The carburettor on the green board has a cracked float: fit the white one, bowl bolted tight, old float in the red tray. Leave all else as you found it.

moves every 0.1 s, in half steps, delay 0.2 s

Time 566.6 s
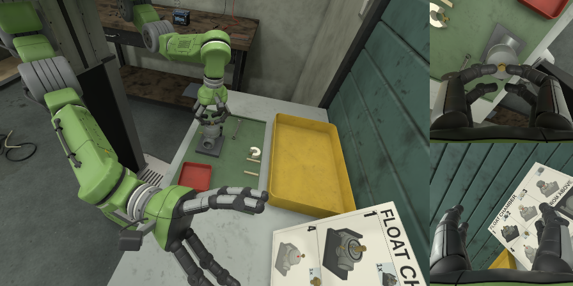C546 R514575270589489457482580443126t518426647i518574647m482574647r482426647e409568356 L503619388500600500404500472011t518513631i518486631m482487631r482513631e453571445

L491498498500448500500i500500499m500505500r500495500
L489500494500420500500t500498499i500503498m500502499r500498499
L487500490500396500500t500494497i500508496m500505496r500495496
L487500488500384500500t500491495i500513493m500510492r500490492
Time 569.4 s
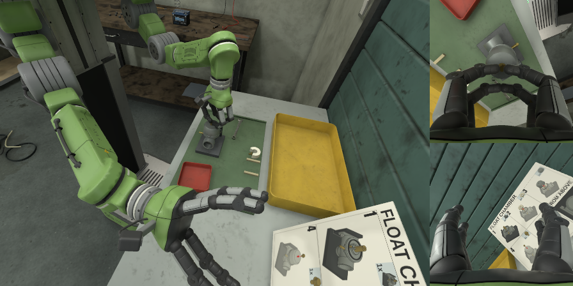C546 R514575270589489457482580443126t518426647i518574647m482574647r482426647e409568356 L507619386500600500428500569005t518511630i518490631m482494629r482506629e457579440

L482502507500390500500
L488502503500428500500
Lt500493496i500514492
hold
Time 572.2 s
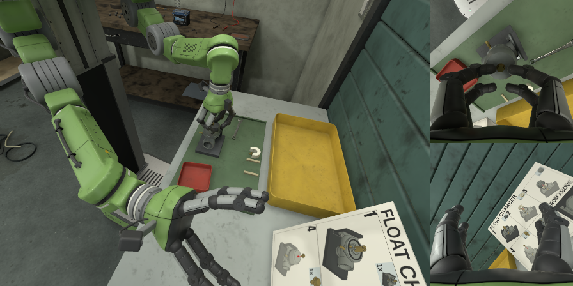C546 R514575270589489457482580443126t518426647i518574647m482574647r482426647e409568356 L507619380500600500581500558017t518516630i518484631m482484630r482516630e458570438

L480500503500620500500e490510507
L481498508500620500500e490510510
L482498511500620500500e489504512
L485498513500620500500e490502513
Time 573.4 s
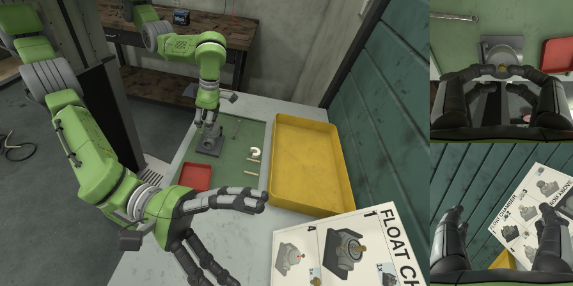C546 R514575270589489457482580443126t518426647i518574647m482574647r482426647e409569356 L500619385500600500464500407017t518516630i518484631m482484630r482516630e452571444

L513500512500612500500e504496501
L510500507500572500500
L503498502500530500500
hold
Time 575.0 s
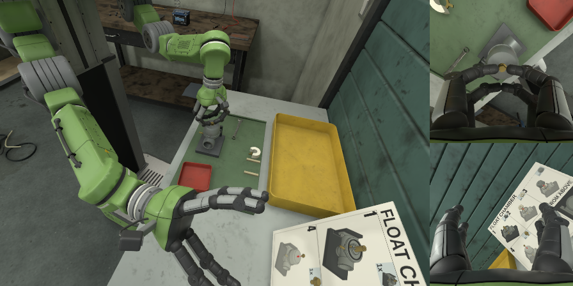C546 R514575270589489457482580443126t518426647i518574647m482574647r482426647e409568356 L502619387499600500414500450010t518514630i518488631m482493631r482507631e453572444

L491500486500382500500t500493497i500511494m500507496r500493496
L495500484500382500500i500512494
L499500484500382500500t500493496i500512493m500508495r500492495
L504500485500382500500t500492496i500513493m500509495r500491495
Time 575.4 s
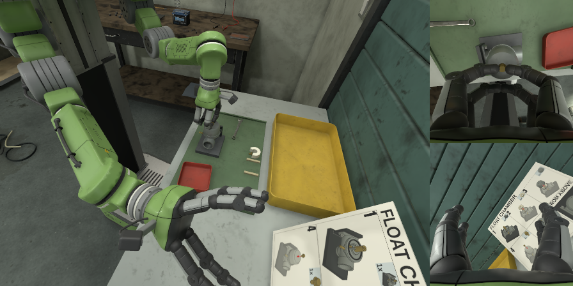C546 R514575271589489457482580443126t518426647i518574647m482574647r482426647e409568356 L500619385500600500473500404008t518513631i518489631m482494629r482506629e453576443

L507500485500382500500e515508481
L511500486500382500500t500491495i500515491m500510494r500490494e513500482
L514500491500382500500e514496485
L516500495498382499500t500493496i500514492m500509495r500492495e511500488
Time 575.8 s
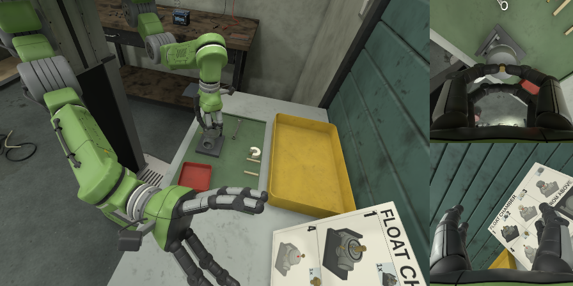C546 R514575270589489457482580443126t518426647i518574647m482574647r482426647e409568356 L500619381500600500554500416008t518513631i518489631m482494629r482506629e455579439

L518500496498382499500t500494497i500511494m500506497r500494497e510498493
L519500502498382499500t500496498i500508496m500503498r500496498e509498494
L519500505500382500500e511502496
L518500509500382500500e510502497
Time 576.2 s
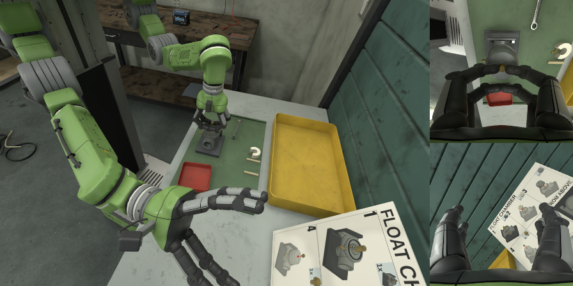C546 R513576270589489457482580443126t518426647i518574647m482574647r482426647e409568356 L503619379500600500599500485008t518513631i518489631m482494630r482506629e457579437

L518500513500382500500e506500502
L515500517498382499500e502500507
L511500518498382499500m500504498e501504508
L509500522500382500500e498504509
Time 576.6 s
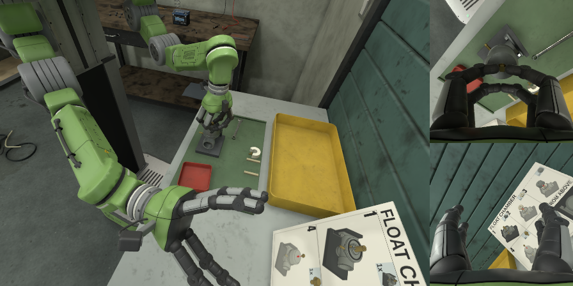C546 R514575270589489457482580443126t518426647i518574647m482574647r482426647e409568356 L507619380500600500577500564008t518513631i518489632m482494630r482506630e459579436

L503500522500382500500e496500512
L500502523500382500500e493500512
L496502522500382500500e492502514
L491500521500382500500e490504513
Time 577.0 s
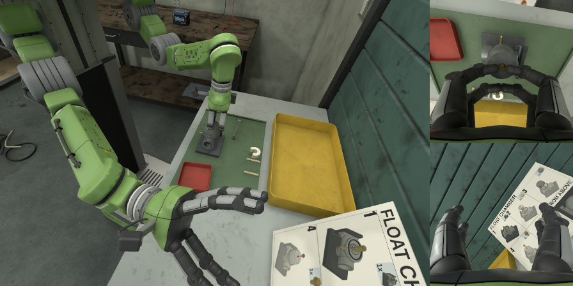C546 R514576270589489457482580443126t518426647i518574647m482574647r482426647e409568356 L509619383500600500504500600008t518512631i518489632m482494630r482506630e459579438

L488500519500382500500e489504512
L485502516500382500500e489504512
L482502514500382500500e489508512
L480502510500382500500
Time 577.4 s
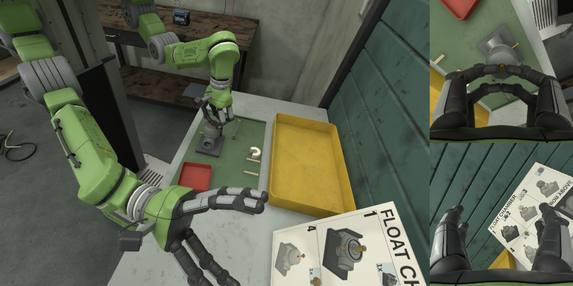C546 R514575270589489457482580443126t518426647i518574647m482574647r482426647e409568356 L507619386500600500428500569008t518513631i518489631m482494630r482506630e457579440

L481502505500388500500
L488502503500428500500
L495502504500472500500
hold
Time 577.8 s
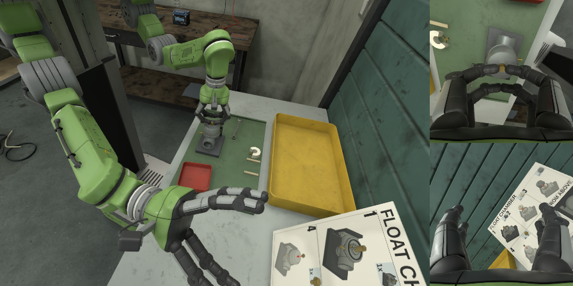C546 R514575270589489457482580443126t518426647i518574647m482574647r482426647e409568356 L504619388500600500400500494008t518513631i518489631m482494630r482506630e455582442

hold
Lt500497498i500506497m500503498r500497498
L499500504502506501500t500499499i500502499m500501499r500499499
L499500504502510501500t500501500i500499500m500499500r500501500
L500500503500516500500t500501500i500498500m500499500r500501500
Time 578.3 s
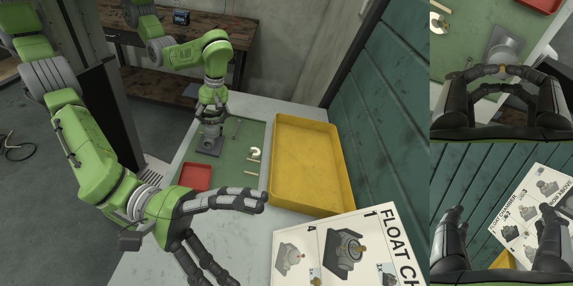C546 R514575270589489457482580443126t518426647i518574647m482574647r482426647e409568356 L504619388500600500402500481008t518513631i518489631m482494630r482506630e455583442

L502500504500530500500t500502500i500498500m500498500r500502500
L505500504500546500500t500503500i500497500m500497500r500503500
L510500500500576500500t500504500i500496500m500494500r500506500
L515498497500604500500t500501500i500496500m500493501r500507501
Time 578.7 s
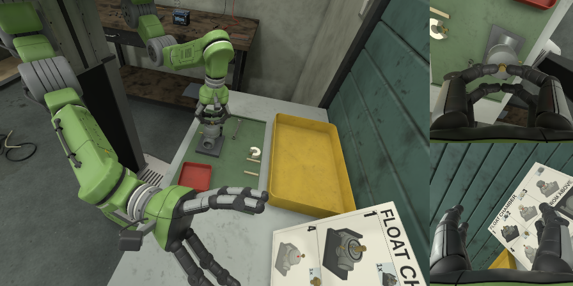C546 R514575271589489457482580443126t518426647i518574647m482574647r482426647e409568356 L504619388500600500400500493011t518514631i518487631m482492630r482507630e455582442

L515498494500616500500
L514500491500618500500
L511500488498620499500i500500499r500502500
L508498486498620499500
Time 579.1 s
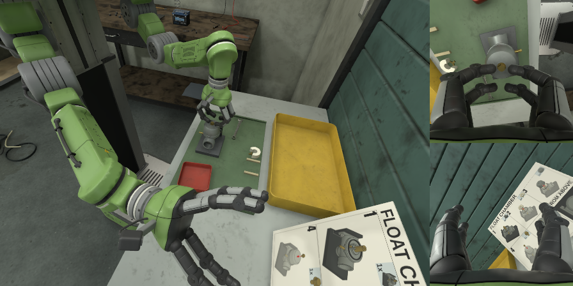C546 R514575271589489457482580443126t518426647i518574647m482574647r482426647e409568356 L507619387500600500417499556018t518517631i518484631m482485630r482514630e457579441

L504498485500620500500
L501498483500620500500
L496498482500620500500
L492498484500620500500
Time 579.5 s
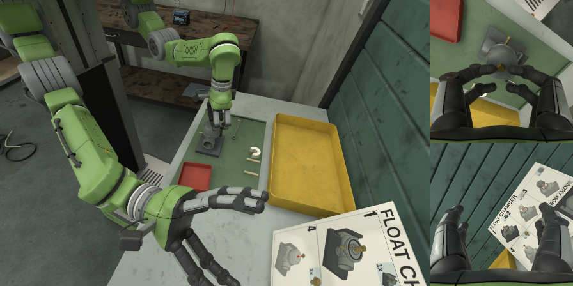C546 R514575271589489457482580443126t518426647i518574647m482574647r482426647e409568356 L509619384500600500487500599017t518517631i518484630m482484631r482516630e458575439

L490498487500620500500
L486500489500620500500
L483500492500620500500
L481498495500620500500
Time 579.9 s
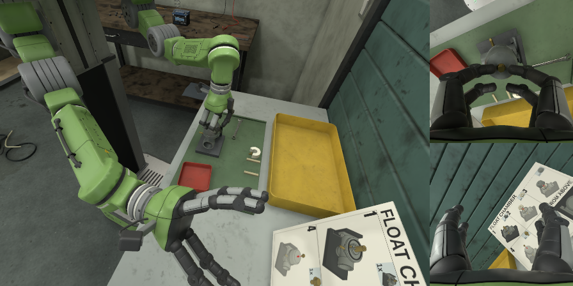C546 R514575270589489457482580443126t518426647i518574647m482574647r482426647e409568356 L508619380500600500567500574017t518517631i518484630m482484631r482516630e458571438

L480498500500620500500
Re501498498 L479498504499620502500e488504509
L482498507499618502500
L484498511500618500500
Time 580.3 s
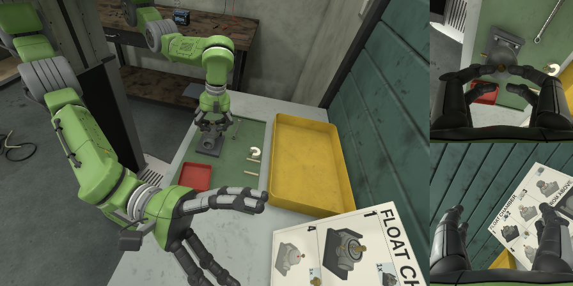C546 R514575270589489457482580443126t518426647i518574647m482574647r482426647e409568356 L504619379500600501600500498017t518517631i518484630m482484631r482516630e456568438

L485498513500620500500
L487500518500620500500
L491500518500620500500
L494500521500620500500
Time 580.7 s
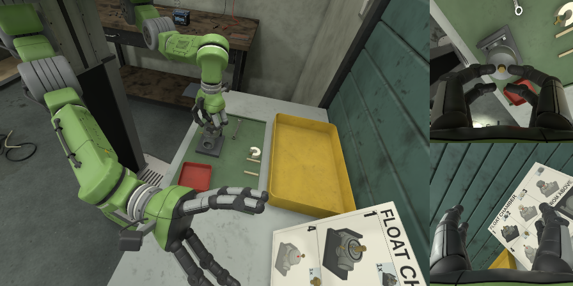C546 R514575270589489457482580443126t518426647i518574647m482574647r482426647e409568356 L501619381500600500564500424017t518517631i518484630m482484631r482516630e454567441

L500500520500620500500
L503498520500620500500
L505500519500620500500
L509498517500620500500
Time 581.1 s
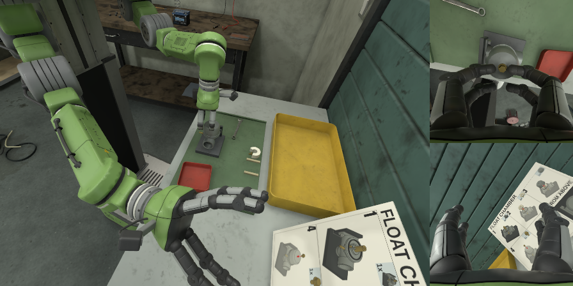C546 R514575271589489457483580443126t518426647i518574647m482574647r482426647e409568356 L500619384500600500485500401017t518517631i518484630m482484631r482516630e452566444

L513498515500620500500
L514498511500612500500
L511500506500572500500
L503500502500530500500
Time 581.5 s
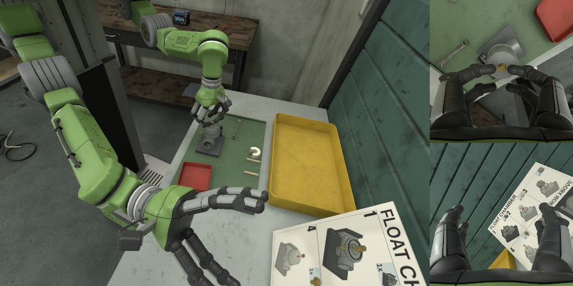C546 R514575271589489457482580443126t518426647i518574647m482574647r482426647e409568356 L502619387500600500415500447017t518517631i518484630m482484631r482516630e452566446

hold
hold
L499498502501498498500t500497500i500502500m500503500r500497500e502508497
L499498502501496498500t500494500i500505500m500505500r500495500
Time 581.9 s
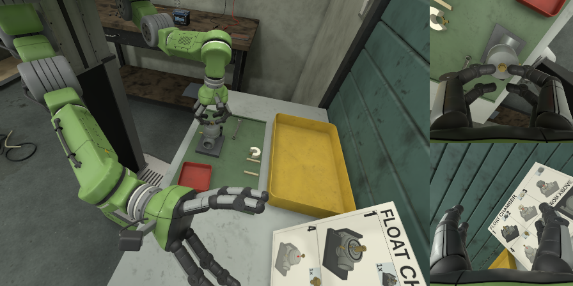C546 R514575270589489457482580443126t518426647i518574647m482574647r482426647e409568356 L503619388500600500403500477017t518517631i518484630m482484631r482516630e452566445

L497500500500492500500m500505500
L497498500500490500500t500501500i500505500m500505500r500495500
L497500500500486500500i500502500m500505500r500495500
L496500502500480500500i500499500m500505500r500495500
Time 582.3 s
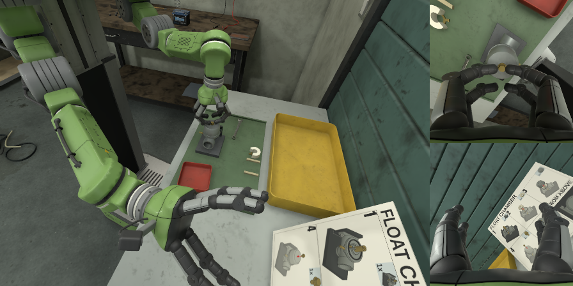C546 R514575270589489457482580443126t518426647i518574647m482574647r482426647e409568356 L503619388500600500403500474010t518513631i518487630m482488631r482512630e452567445

L494500501500466500500i500499500m500505500r500495500
L491500498500446500500t500497499i500503499m500502499r500498499
L486498495500420500500t500493497i500509496m500507495r500494495
L486500492498396499500t500491495i500514493m500511492r500489492
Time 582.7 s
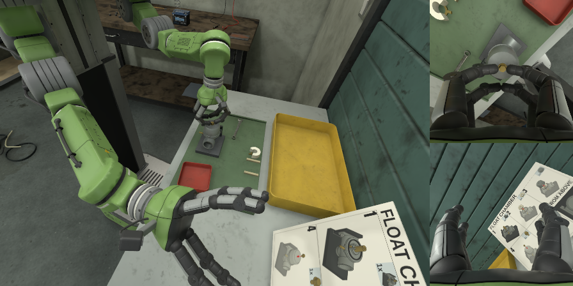C546 R514575270589489457482580443126t518426647i518574647m482574647r482426647e409568356 L503619388500600500409500460012t518515631i518487631m482493631r482507631e452568445

L490500487498384499500
L492500484500382500500t500495497i500509495m500506496r500494496
L495500484499382502500t500497498i500506497m500503498r500497499
L501500483499382502500
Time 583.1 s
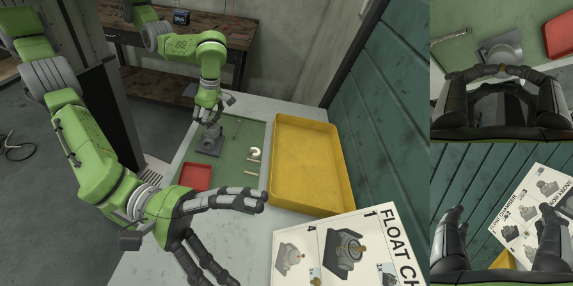C546 R514575271589489457482580443126t518426647i518574647m482574647r482426647e409568356 L500619386500600500454500411007t518512630i518489631m482495629r482506629e452572444

L505500484500382500500
L508500486500382500500
L512500487500382500500
Re500498500 L514500491500382500500e515512484
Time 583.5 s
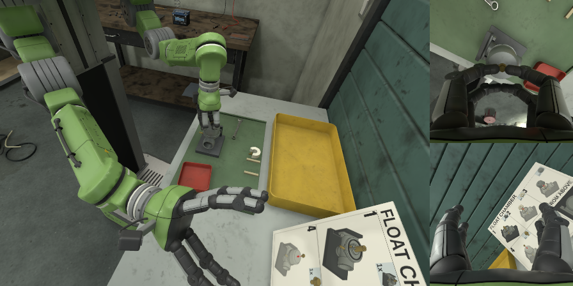C546 R514575271589489457482580443126t518426647i518574647m482574647r482426647e409568356 L500619382500600500536500407007t518513630i518489631m482494630r482506630e454576441

L518500493498382499500
L520500497498382499500e513502490
L519500502500382500500e510496493
L520500507500382500500e510494497
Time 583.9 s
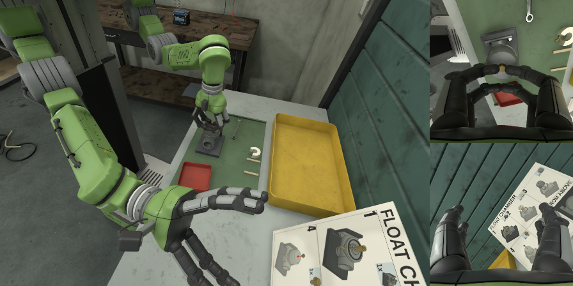C546 R514575270589489457482580443126t518426647i518574647m482574647r482426647e409568356 L502619379500600500593500464008t518512630i518489630m482494630r482506630e457579437

L519500512500382500500e507500500
L516500515500382500500e505500504
L514500518500382500500e504502505
L510500520498382499500e500502507
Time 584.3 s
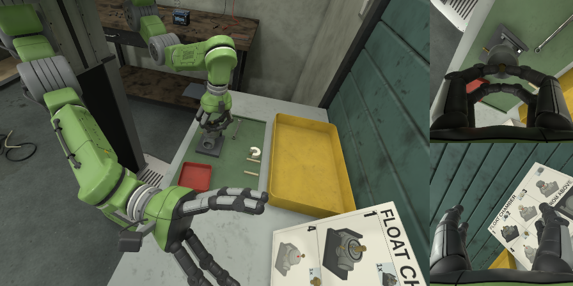C546 R514576270589489457482580443126t518426647i518574647m482574647r482426647e409568356 L506619379500600500589500546008t518512630i518489630m482494630r482506630e459579436

L507500523501382498500e497504510
L503500522501382498500e496502512
L499500524500382500500e493502512
L495500524500382500500e492502514
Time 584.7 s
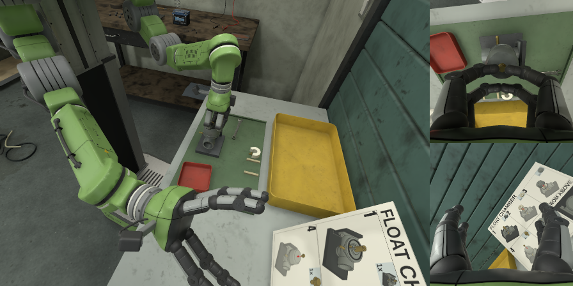C546 R514575270589489457482580443126t518426647i518574647m482574647r482426647e409568356 L509619382500600500525500597008t518512630i518489631m482494630r482506630e459579437

L491500521500382500500e490504513
L487500520500382500500e489502512
L485500516500382500500e489504512
L483500512500382500500e490506510
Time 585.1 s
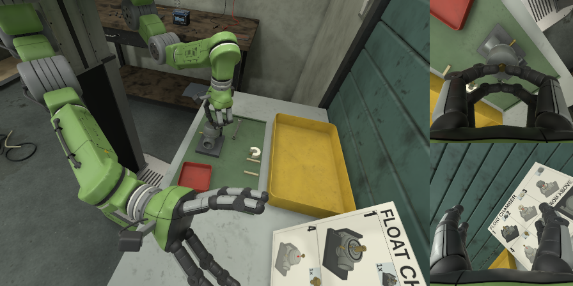C546 R514575270589489457482580443126t518426647i518574647m482574647r482426647e409567356 L508619386500600500444500583007t518512630i518489630m482494630r482506630e458579440

L480500510500382500500
L481500505500390500500
L486500502500428500500
L493502502500472500500
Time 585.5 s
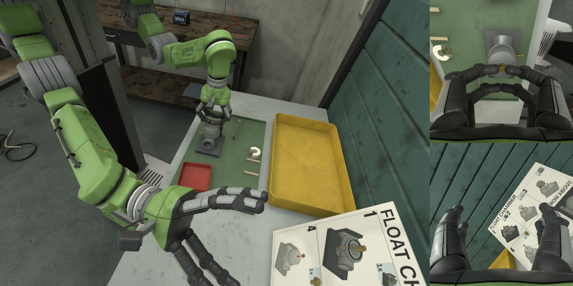C546 R514575270589489457482580443126t518426647i518574647m482574647r482426647e409568356 L505619388500600500401500513008t518512630i518489630m482494630r482506630e456581442

hold
hold
L499498502500500500500
hold
hold
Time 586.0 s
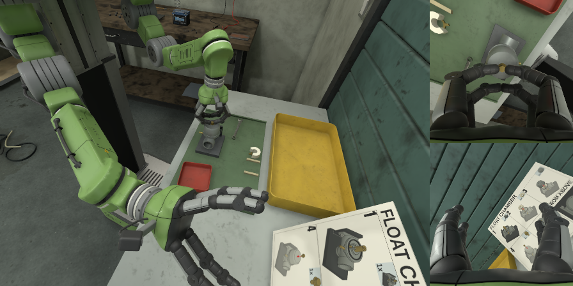C546 R514575270589489457482580443126t518426647i518574647m482574647r482426647e409568356 L504619388500600500402500481008t518512630i518489630m482494630r482506630e455583442

hold
L499500502500504500500t500497499
L499500502500506500500t500499500i500502499m500502500r500499500
L500502503500510500500t500501500i500499500m500499500r500501500
L500502503500514500500
L503500502500528500500t500503500i500498500m500498499r500502499
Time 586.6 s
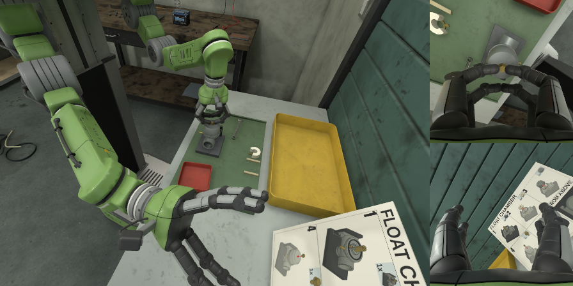C546 R514575271589489457482580443126t518426647i518574647m482574647r482426647e409567356 L504619388500600500401500483008t518512630i518489631m482494630r482506630e455583442

L506500502500546500500t500503500i500497500m500498499r500502499
L510500500500576500500t500504500i500495500m500496500r500504500
L514500498500602500500t500502500i500496500m500494500r500505500
L516498495500616500500t501500500i500498500m500494501r500506501
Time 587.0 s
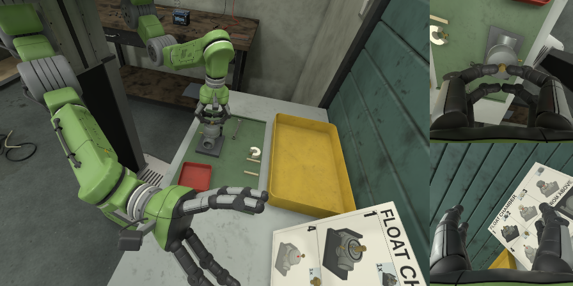C546 R514575271589489457482580443126t518426647i518574647m482574647r482426647e409568356 L504619388500600500400500503012t518515630i518487630m482492629r482508629e455582442

L514498491500620500500t500499500m500495501
L511498488500620500500r500503501
L508498486500620500500
L504498485498620499500
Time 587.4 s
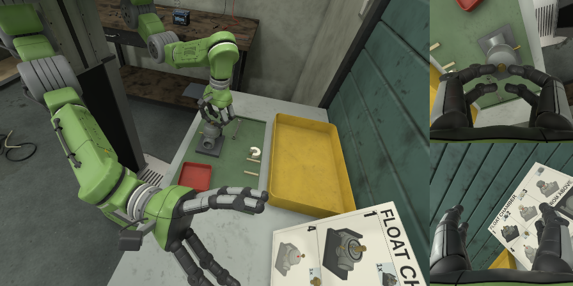C546 R514575270589489457482580443126t518426647i518574647m482574647r482426647e409568356 L508619387499600500431499572017t518517630i518484630m482486630r482514630e457578441

L499498484498620499500
L495498484500620500500
L492498484500620500500
L488500486500620500500
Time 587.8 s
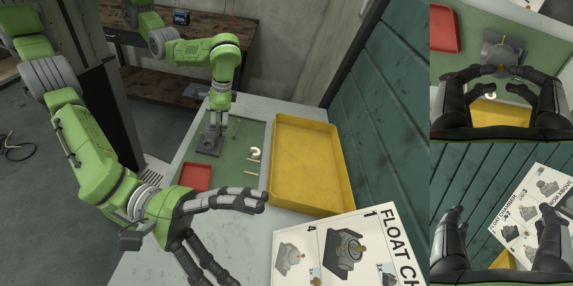C546 R514575270589489457482580443126t518426647i518574647m482574647r482426647e409568356 L509619383500600500509500600017t518516630i518484630m482484631r482516630e458574439

L486500489500620500500
L483498492500618500500
L482498497498618499500
L480498500498620499500e491498506
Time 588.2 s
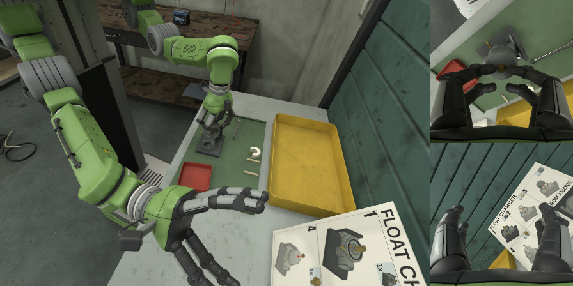C546 R514575270589489457482580443126t518426647i518574647m482574647r482426647e409568356 L507619380500600501581500558017t518516630i518484630m482484631r482516630e458570438

Re501500498 L480498503500620500500e492510504
L482500507502620501500e492508507
L484500511500620500500e491504508
Re501498498 L485500513500620500500e490508513
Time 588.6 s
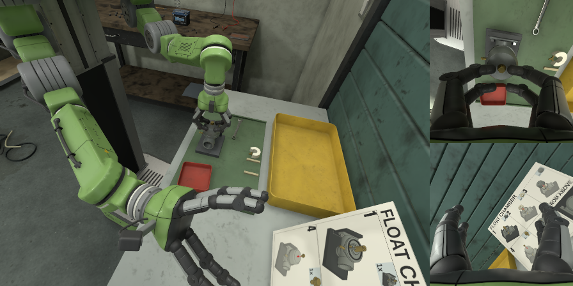C546 R514575270589489457482580443126t518426647i518574647m482574647r482426647e409568356 L503619379500600500597500477017t518516630i518484630m482484631r482516630e456570439

L487498518500620500500e490508513
Re501496498 L490498520500620500500e492508511
L494498521500620500500e494504511
L500500520502620501500e496502509
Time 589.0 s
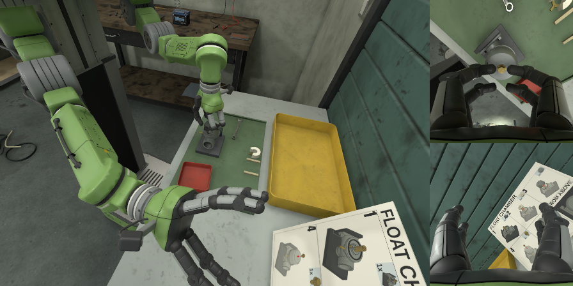C546 R514575270589489457482580443126t518426647i518574647m482574647r482426647e409567356 L500619381500600500547500412017t518516630i518484630m482484631r482516630e454571441

L503498520500620500500e498502506
L505500519500620500500e500506507
L509500517500620500500e501498506
L513498512500620500500e504494501
